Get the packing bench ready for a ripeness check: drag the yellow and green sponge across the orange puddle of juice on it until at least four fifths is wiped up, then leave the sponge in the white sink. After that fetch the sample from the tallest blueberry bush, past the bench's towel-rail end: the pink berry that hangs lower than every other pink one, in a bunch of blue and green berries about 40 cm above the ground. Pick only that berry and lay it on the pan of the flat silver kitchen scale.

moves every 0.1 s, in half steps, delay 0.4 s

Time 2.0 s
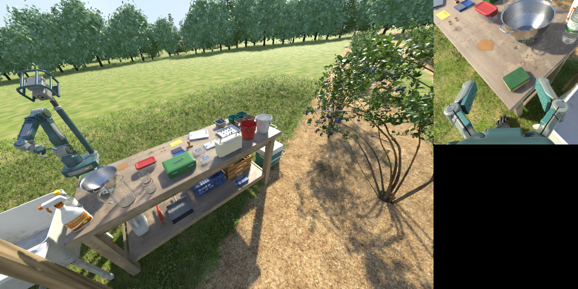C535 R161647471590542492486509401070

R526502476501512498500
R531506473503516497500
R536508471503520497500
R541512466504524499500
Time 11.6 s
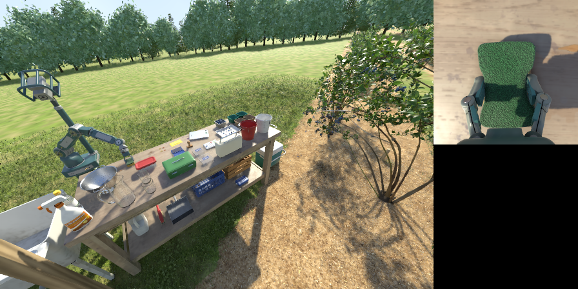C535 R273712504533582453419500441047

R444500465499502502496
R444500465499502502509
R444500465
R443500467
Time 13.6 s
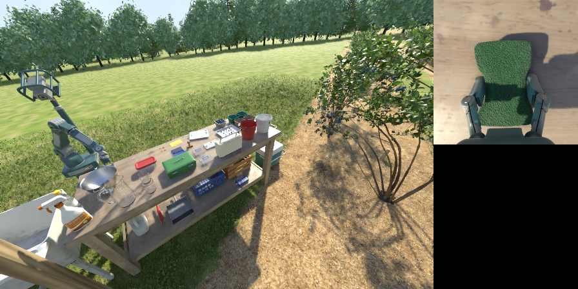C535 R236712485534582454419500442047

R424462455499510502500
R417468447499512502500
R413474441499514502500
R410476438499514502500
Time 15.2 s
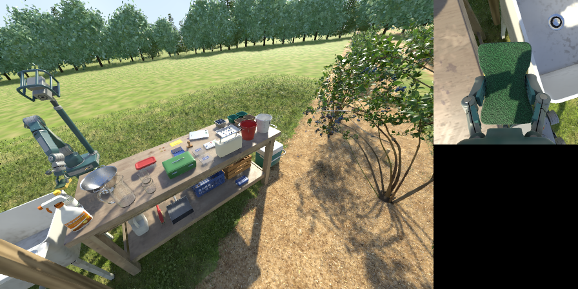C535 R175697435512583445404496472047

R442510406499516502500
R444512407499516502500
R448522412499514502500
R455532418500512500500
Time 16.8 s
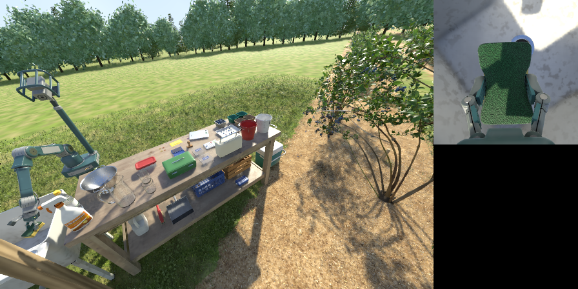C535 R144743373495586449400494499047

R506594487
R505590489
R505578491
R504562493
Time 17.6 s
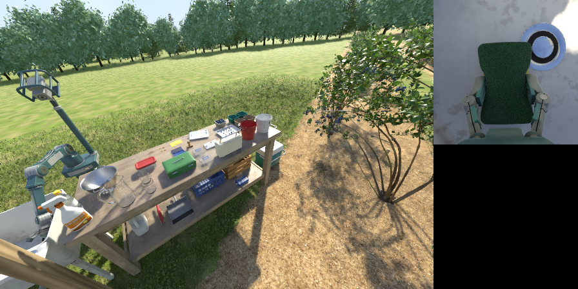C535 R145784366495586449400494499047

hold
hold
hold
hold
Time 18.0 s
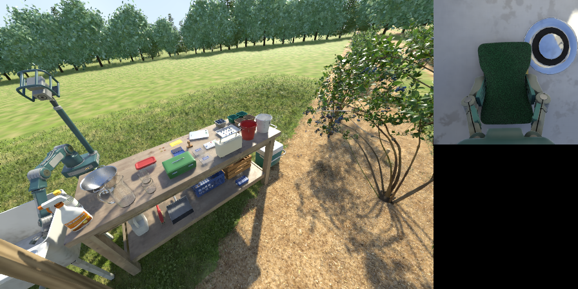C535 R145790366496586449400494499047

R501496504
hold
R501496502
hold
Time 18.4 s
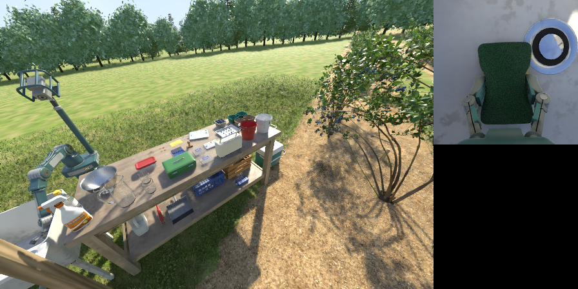C535 R145790366496586449400494499047

hold
hold
R500500500
R500506500
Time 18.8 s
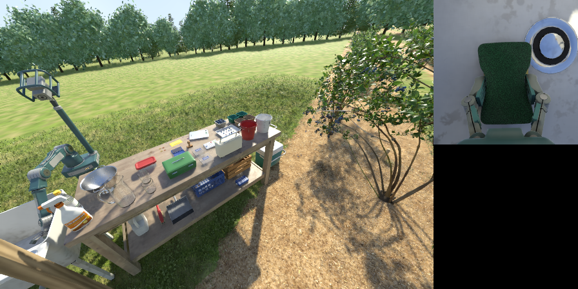C535 R146789366496586449400494499047

R499508502
R501508502
R502508501
R500508500
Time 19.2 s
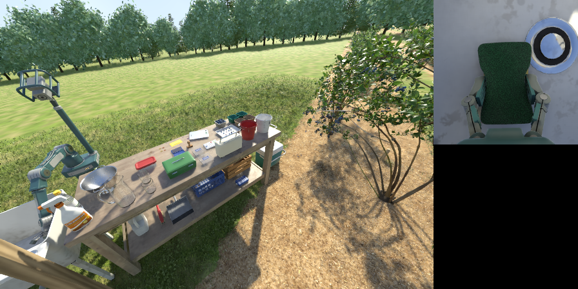C535 R146790366496586449400494499047

R500506500
R499508502
R501508502
R502508501
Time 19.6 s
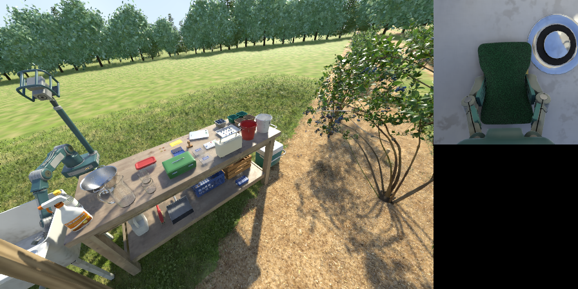C535 R146793366496586449400494499047

R498494501
hold
hold
hold
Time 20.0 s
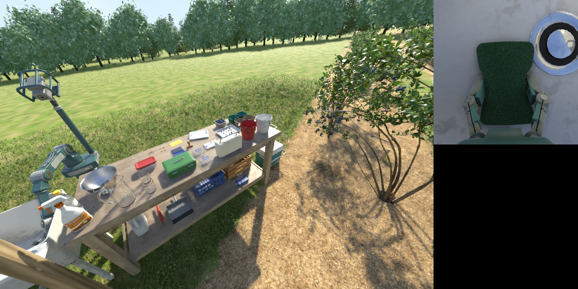C535 R147795366496586449400494499047

hold
hold
R499496502500500500523
hold
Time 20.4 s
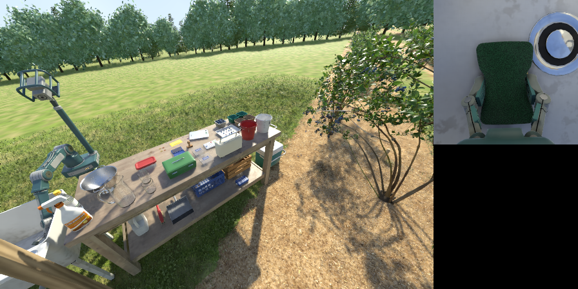C535 R146794366496586449400494499047

hold
hold
hold
hold
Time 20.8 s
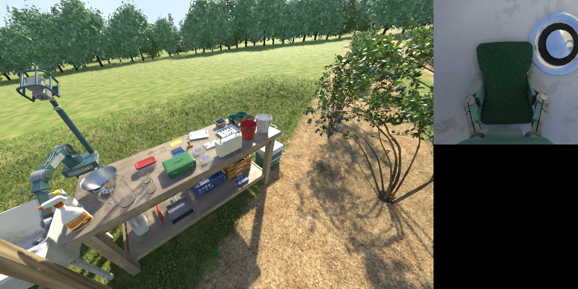C535 R146794366496586449400494499052

R499494502
R499488502
R499480504
R498470508
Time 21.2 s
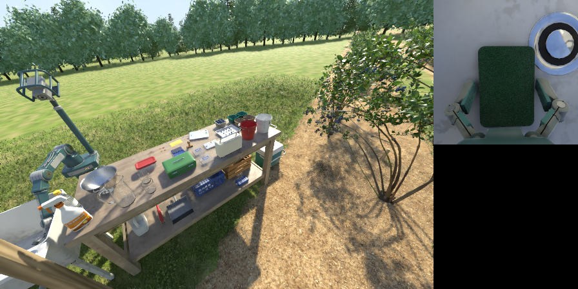C535 R146794366496586449400494499070

R497454512
R496436513
R494424515
R493414517
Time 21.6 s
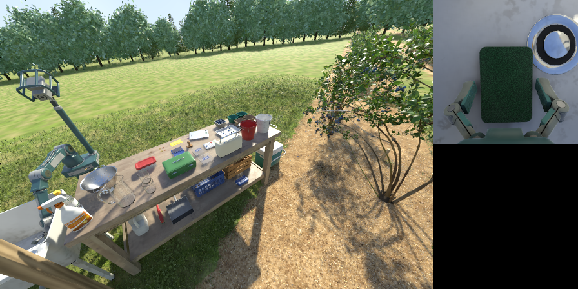C535 R146792366496586449400494499070

R495406517
R494398519
R494396521
R492396521
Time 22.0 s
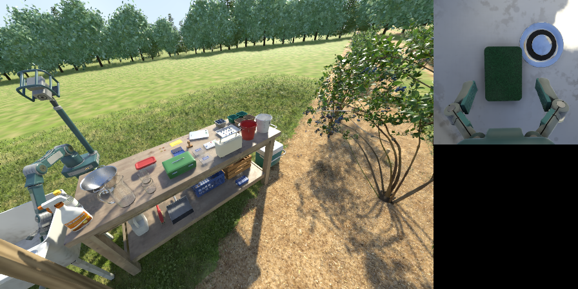C535 R145777369496586449400494498070

R491396524500500500500
R490398528
R490402535
R488406542498500499500
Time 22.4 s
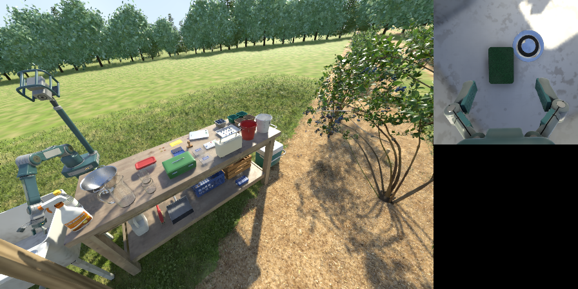C535 R144756372496586448400494498070

R484408547
R483410553498500499500
R481412557498500499500
R481412559498500499500
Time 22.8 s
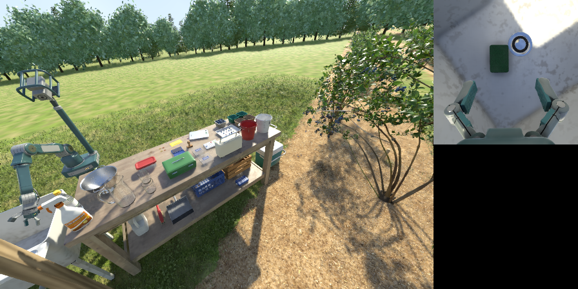C535 R143734379496585448400494498070

R480416561498502501500
R478422562498502501500
R472432567498502499500
R468442574498504499500
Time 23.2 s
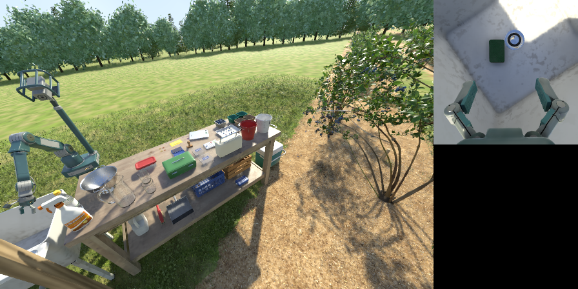C535 R139714390497584446400495498070

R464452581498506499500
R458462586500506500500
R456468587499506502500
R456472587499508502500
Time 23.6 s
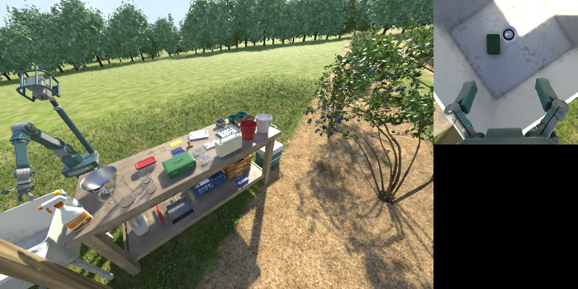C535 R134698405496583444400495500070

R460476582500508500500
R466480567500506500500
R473486550500504500500
R480490534
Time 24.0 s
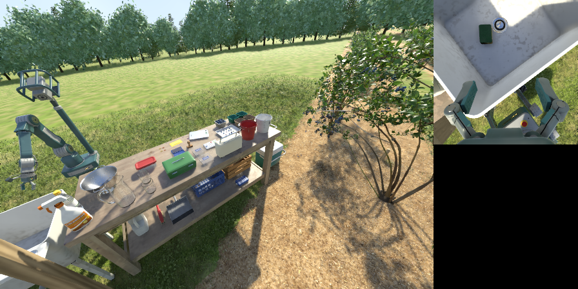C535 R126690424493582443400494504070

R488492519500502500500
hold
hold
hold
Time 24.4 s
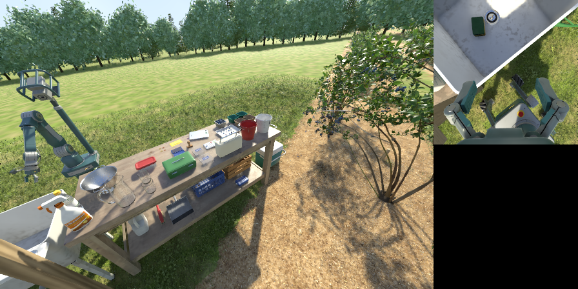C535 R120687437491582443400495508070

hold
hold
R498498499
hold
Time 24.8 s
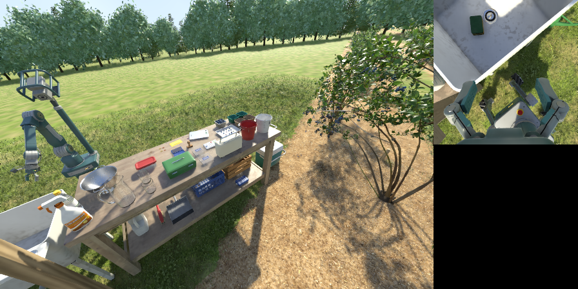C535 R119686439491582443401495509070

hold
hold
B500502500
B500506501
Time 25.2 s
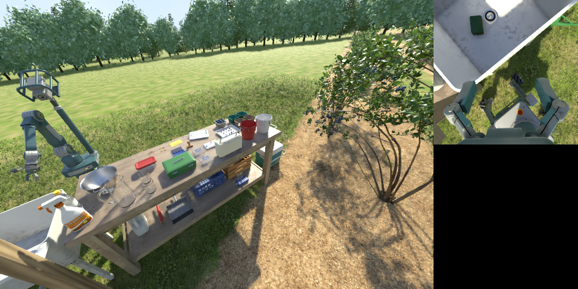C535 R119686438490582443401494509070

R499498502 B500511501
B501517502
B501522502
B500526503
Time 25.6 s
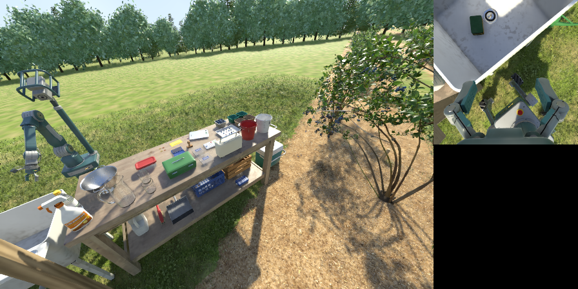C535 R119686439491582443401495509070

B500530503
B501534504
B501538504
B501542505
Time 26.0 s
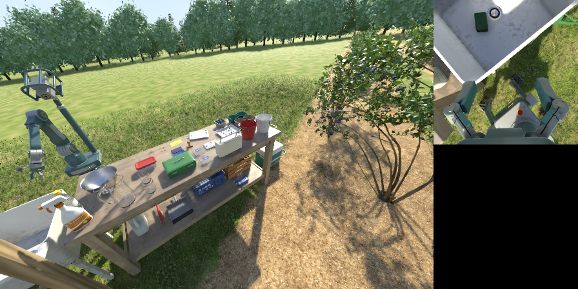C535 R126686443491582443400495508070

B501546505
B501550506
B501553506
B501556506
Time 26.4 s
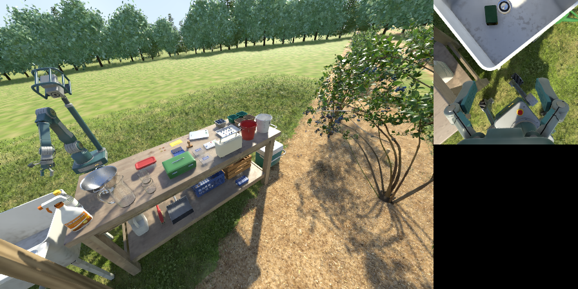C535 R141686451492582443400495507070

B501559507
B501563507
B501565507
B501567508
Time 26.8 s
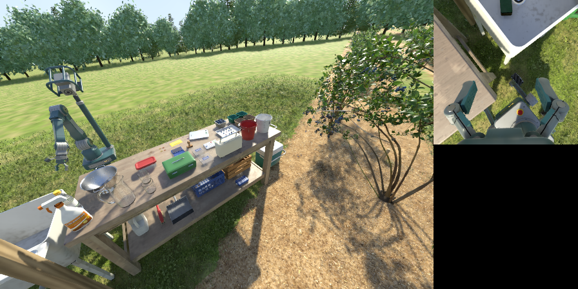C535 R162686464493582443400495505070

B501569508
B501570508
B501572508
B501573508
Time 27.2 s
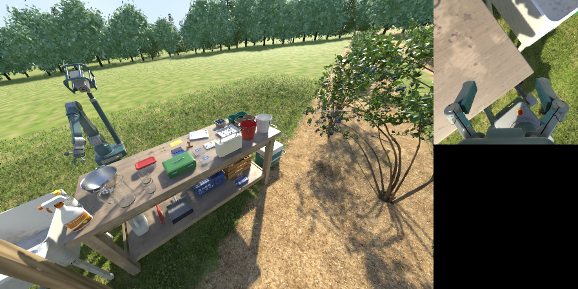C535 R187686480494582443400495503070

B502574508
B502574509
B501574509
B501573508
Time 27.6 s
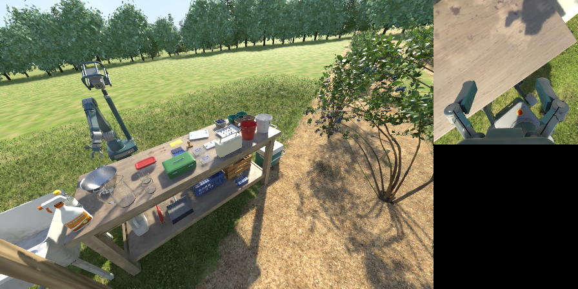C535 R216686498495582443400495500070

B501573508
B501572508
B501571508
B501570508
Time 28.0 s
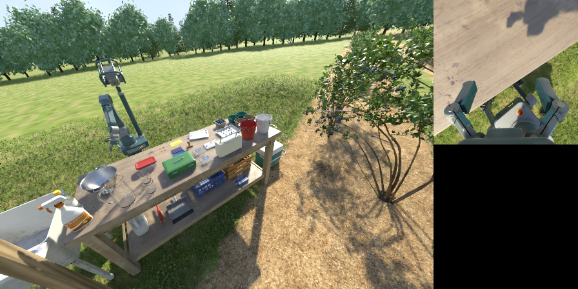C535 R245686519497582442400495498070

B501568508
B501566507
B501564507
B501561507
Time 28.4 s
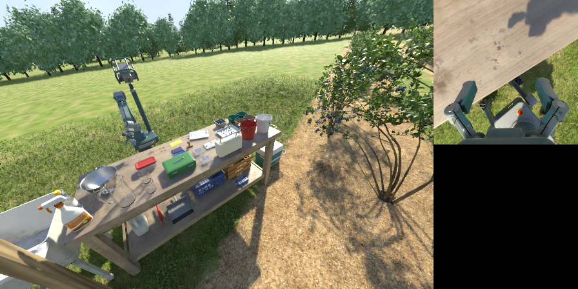C535 R272686539498582442400494495070

B501558507
B501555506
B501552506
B501548506
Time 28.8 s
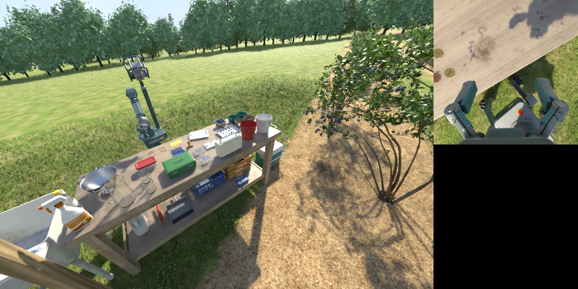C535 R297686559499582442400494493070

B501544505
B501540504
B501536504
B501532504
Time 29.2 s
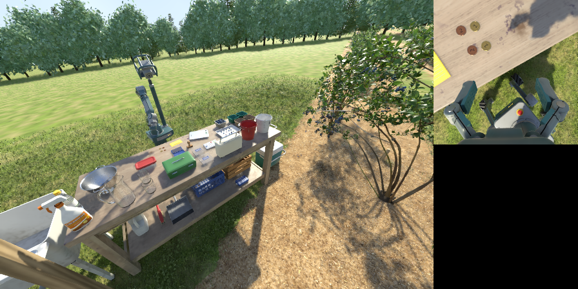C535 R317686575501582442401494491070

B501528503
B500523502
B500518502
B500514502
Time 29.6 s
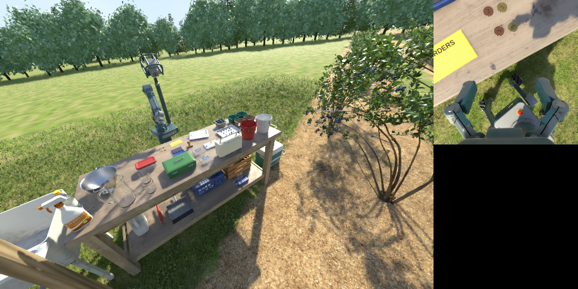C535 R332686587501582442401494490070

B501509501
B500504500
B500502500
B501504501
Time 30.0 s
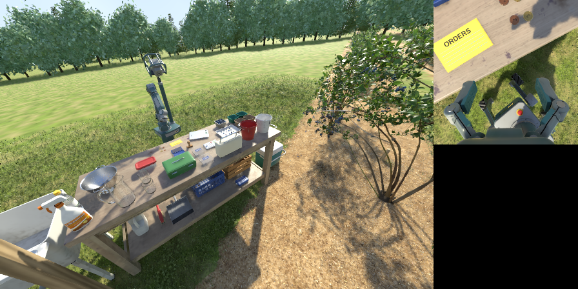C535 R340686593502582442401494489070

B503508502
B504512502
B506516502
B507520502
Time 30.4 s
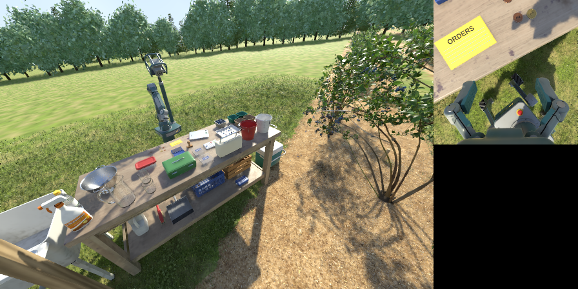C535 R341686594502582442401495489070

B508523503
B508525504
B510528504
B511532504
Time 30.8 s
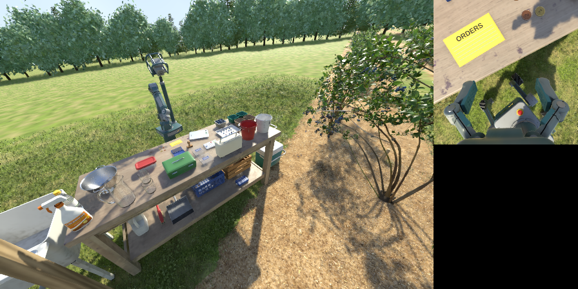C535 R347686597502582443401495488070

B512536505
B513539506
B514542506
B515545506
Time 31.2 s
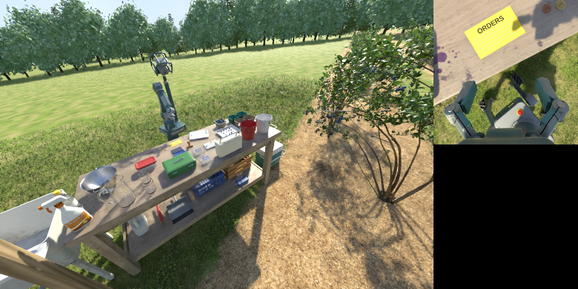C535 R359686603503582443401495487070

B516547507
B518550507
B518553507
B519555508
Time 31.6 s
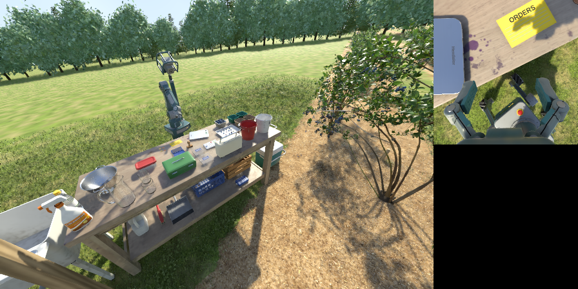C535 R378686612504582443401495485070

B519557509
B520560509
B521562508
B522563508
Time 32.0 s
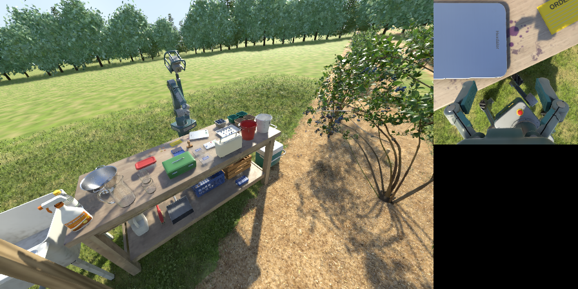C535 R401686624505582443402495483070

B522565509
B522566510
B522568510
B523569510
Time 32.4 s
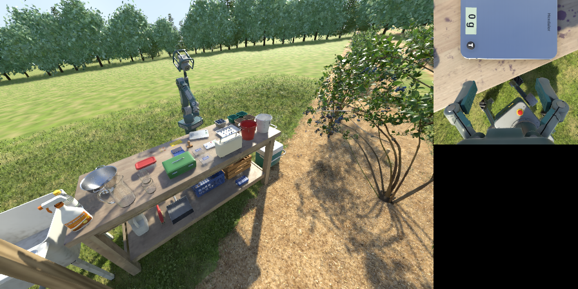C535 R428686638507582443402495481070

B524569510
B524570510
B524571510
B524571510
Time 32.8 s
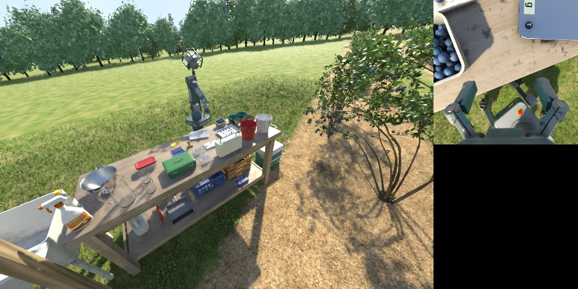C535 R458686655508582443403495478070

B524571510
B523571510
B523571510
B524571510
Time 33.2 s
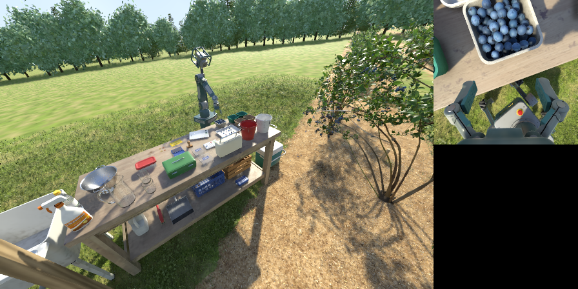C535 R489686674510582443403495475070

B524570510
B524569510
B523568509
B522567509
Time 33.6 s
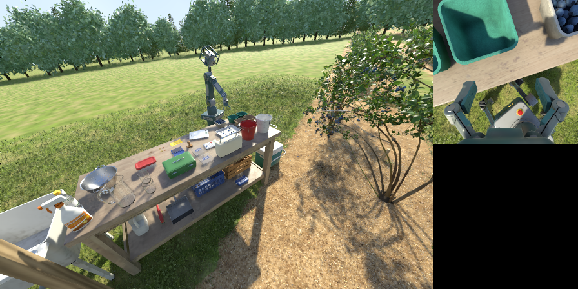C535 R519686695512582444404495472070

B522565509
B522564509
B521562509
B520561509
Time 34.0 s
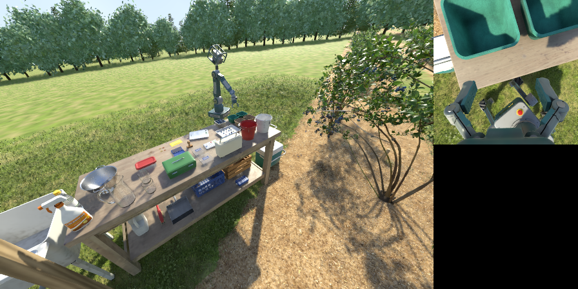C535 R548686715513582444405494469070

B519558509
B519556508
B518554507
B518551507
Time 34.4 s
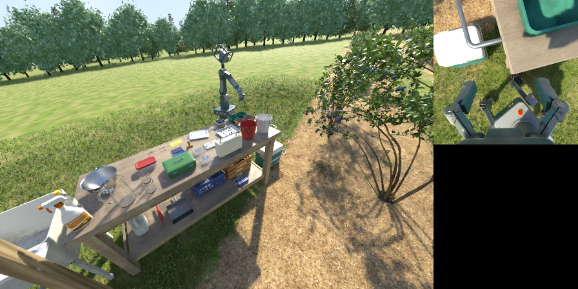C535 R574686735515582444406494466070

B517549507
B516546507
B514543506
B513540506
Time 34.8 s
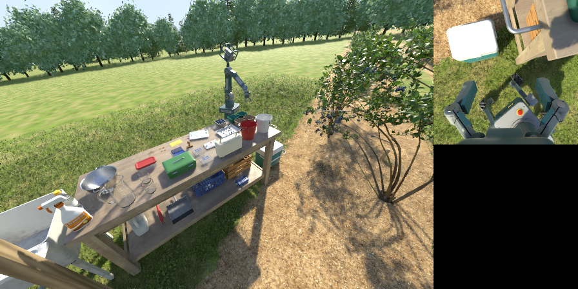C535 R596686753516582445407494464070

B513537505
B512534505
B511531504
B509527504
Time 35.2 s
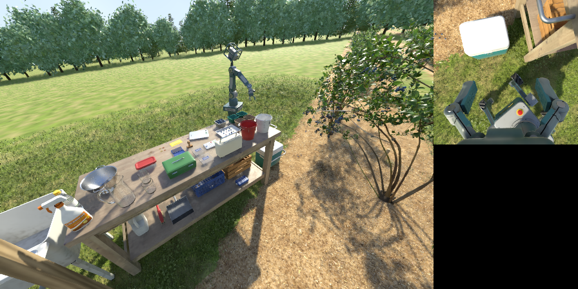C535 R614686767517582445408494462070

B508523503
B507520503
B506517502
B504513502
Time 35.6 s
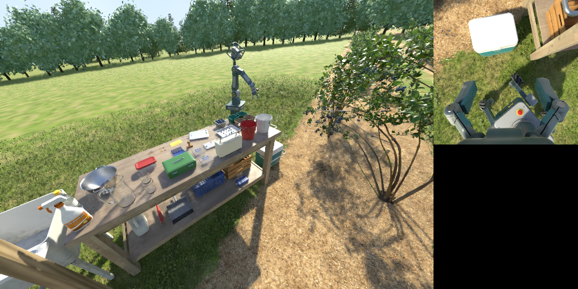C535 R627686778518582445408494461070

B503509502
B502506501
hold
B502502500
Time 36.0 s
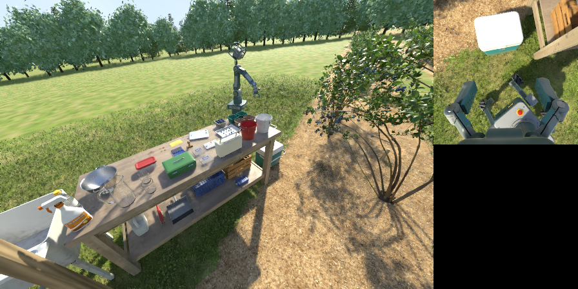C535 R635686785519582445408494460070

B504505501
B507510502
B511515502
B514520502
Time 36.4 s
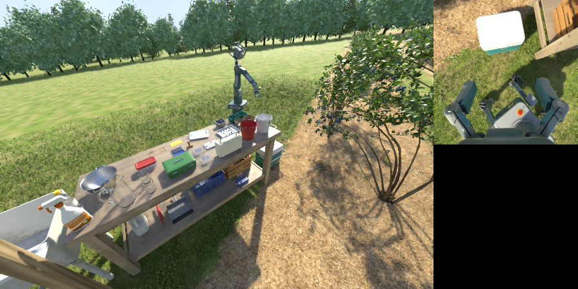C535 R636686787519582446409494460070

B517523503
B519526504
B522529504
B525533505
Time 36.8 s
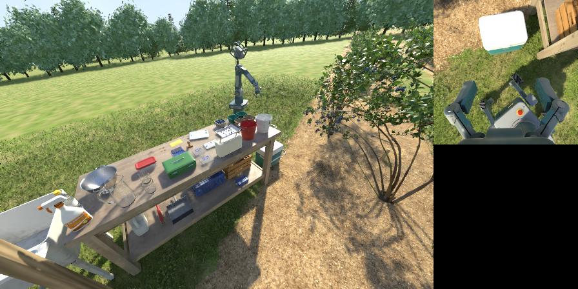C535 R642686789519582446409495459070

B527537505
B529540506
B532543506
B534545506
